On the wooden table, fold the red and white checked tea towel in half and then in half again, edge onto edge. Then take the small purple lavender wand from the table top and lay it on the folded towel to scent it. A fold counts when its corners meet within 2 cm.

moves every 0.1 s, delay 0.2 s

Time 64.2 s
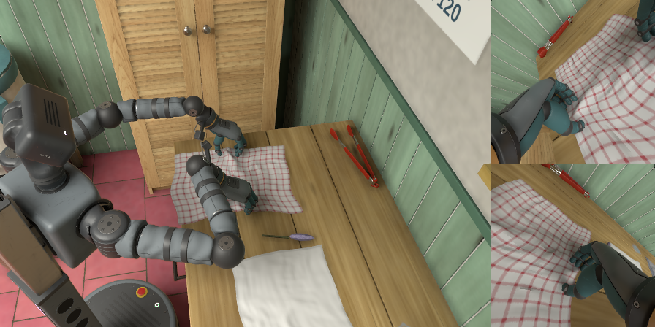C548 R492754435500600501600500504045t514515624i521576626m504573625r488569622l472573609e486709369 L485754487501600500400501496041t514486625i521430626m504431625r487435622l472431609e395710484

Ri500494499m500495500r500495500l500495500 Lt500493500i500507500m500505500r500506499l500505500
Rt500506500i500494499m500495500r500495500l500495500 L497506501t500493500i500507499m500505500r500506500l500505500
Rt500506500i500494500m500495500r500495500l500495500 Lt500493500i500508499m500505500l500505500e501500500
Rt500506500m500496500r500495500l500494500 Lt500492500i500507500m500505500r500505500l500505500
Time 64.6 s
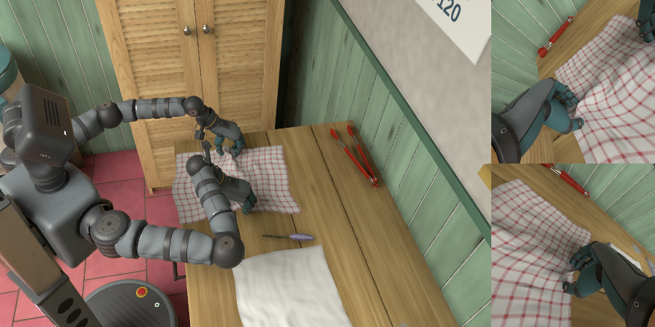C548 R492754435500600500600500504036t515518624i521570625m504568625r488563622l472566609e486709369 L485754487501600500400501496029t515481625i521437626m504437625r487442621l472437609e395710484

Rt500507500i500496500m500495500r500495500l500494500 Lt500492500i500505500m500505500r500506500l500505500
Rt500507500i500494500m500495500r500495500l500494500 Lt500496500i500506500m500505500r500506500l500505500
Rt500507500m500495500r500495500l501494500 Li500507499m500505500r500506500l500505500
Rt500503500i500495500m500495500r500495500l501494500 Lt500498499i500507499m500505500l501505500
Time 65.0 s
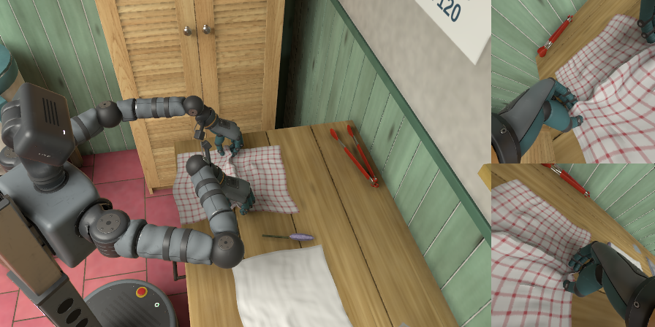C548 R492754435500600501600500504027t515522625i521565625m504562625r488557622l472559609e486709369 L485754487500600500400500496018t515477625i521444626m504444625r487449622l472443609e395709484

Ri500494500m500495500r500495500l500494500 Li500506499m500505500l501505500
Ri500494500m500495500r500495500l500494500 Li500505499m500505500l500505500
Ri500494500m500495500r500495500 Lm500505500l500503500
Ri500493499m500495500 Lt501487498i499504498m500501499
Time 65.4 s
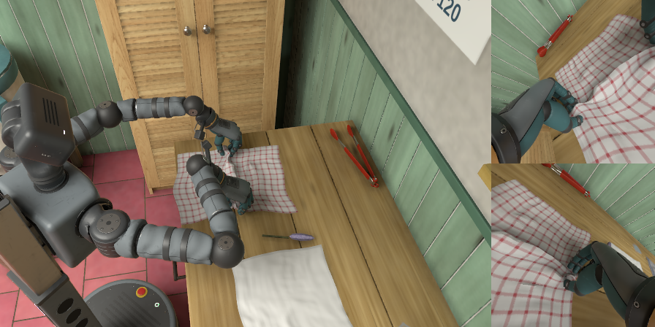C548 R492754435500600501600500504020t514522625i521559626m504556625r488550622l472551610e486709369 L485754487500600500400500496012t515477624i521451625m504450625r487453622l472450609e395709484

Ri500493499m500495500 Lt502478495i499508497m500502498
Ri500494499m500495499 Lt502472492i498511495m501504497
Ri500495500m500495500
Ri500496499
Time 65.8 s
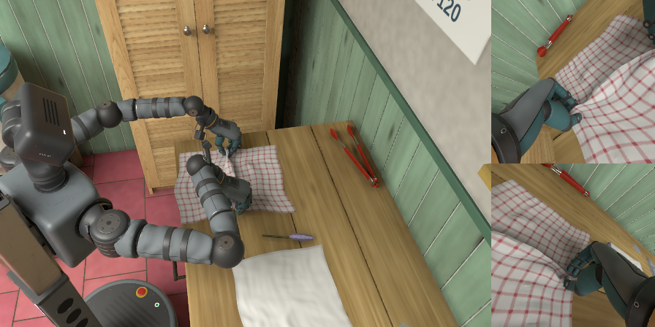C548 R492754435500600501600500504013t514522625i521551625m504550625r488547622l472549610e486709369 L485755487500600500400500496001t516469623i520454624m504452624r487453622l472451609e395709484

Rt501511499i500499500m500500499
Rt501520496i500495498m500498498
Rt502527493i499491497m500496498 Lt502479493
Rt502526492i499489496m500494498
